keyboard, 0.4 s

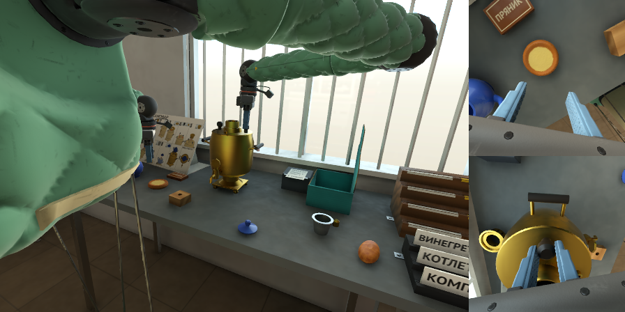R 51 152 960, -5 100 0, -16 -1 -99, 25. L -344 296 941, 1 100 -1, 24 -1 -97, 59. Base. Camera 437, 1 28 96, 100 -3 0

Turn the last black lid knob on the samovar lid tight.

R> w1 e46 x6
